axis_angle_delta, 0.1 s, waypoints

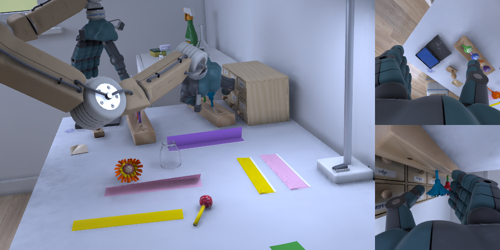R 842 -313 94, 79 33 -52, -37 93 2, 67, tips 0 -48 181, 43 45 184, 14 45 184, -14 45 184, -43 45 184. L 678 -5 161, 0 0 -100, 0 -100 0, 156, tips 0 97 180, 43 -93 183, 14 -93 183, -14 -93 183, -43 -93 183. Camera -381 -1169 428, 75 59 -29, 60 -80 -8

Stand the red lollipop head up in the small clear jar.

right position: -1.2 -0.5 0.9; rotation: 0.17 -0.98 -0.10 0.2; gripper: 6.9; thumb: 0.0 -0.1 0.0; index: 0.0 0.0 0.0; middle: 0.0 0.0 0.0; ring: 0.0 0.0 0.0; little: 0.0 0.0 0.0
left position: 0.0 0.0 -0.1; rotation: -0.55 -0.78 -0.31 0.1
